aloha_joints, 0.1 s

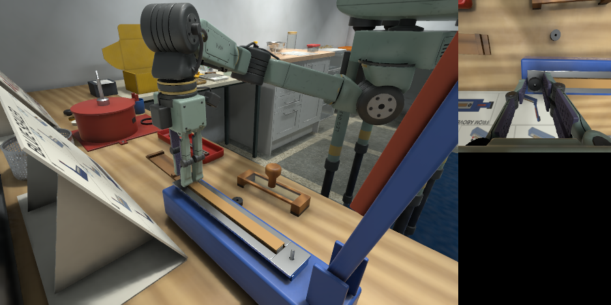R joints 53 103 -77 82 -79 105 -152, 777 -109 910, 0 0 -100, -6 100 0, 31. Torso joints 553. Base. Camera 979 268 1161, -57 -69 -46, -77 64 0
[0.931, 1.790, -1.338, 1.426, -1.379, 1.826, -2.654, 0.26, 0.553, 0.000, 0.000, 0.000]

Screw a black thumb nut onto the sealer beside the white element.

[0.936, 1.803, -1.356, 1.432, -1.363, 1.809, -2.601, 0.16, 0.554, 0.000, 0.000, 0.000]
